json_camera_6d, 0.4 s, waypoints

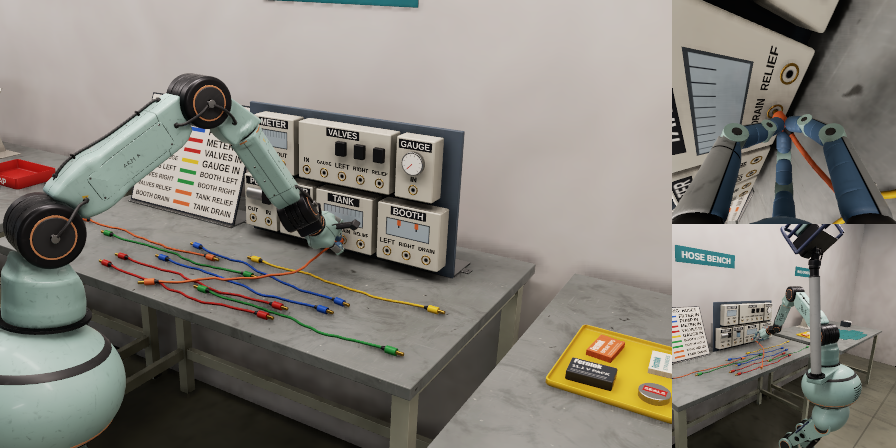R 0 43 1854, 34 28 90, -47 88 -9, 6, tips 0 -8 145, 9 5 146, -12 7 146. Base. Camera 748, 1 -94 -35
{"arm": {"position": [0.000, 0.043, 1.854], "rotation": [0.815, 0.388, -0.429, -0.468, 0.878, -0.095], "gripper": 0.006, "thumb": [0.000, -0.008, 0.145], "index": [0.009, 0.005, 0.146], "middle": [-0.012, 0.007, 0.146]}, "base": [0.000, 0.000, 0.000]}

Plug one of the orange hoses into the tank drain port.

{"arm": {"position": [0.009, 0.036, 1.867], "rotation": [0.816, 0.389, -0.427, -0.467, 0.879, -0.093], "gripper": 0.000, "thumb": [0.000, -0.004, 0.144], "index": [0.003, 0.001, 0.143], "middle": [-0.006, 0.003, 0.143]}, "base": [0.000, 0.000, 0.000]}
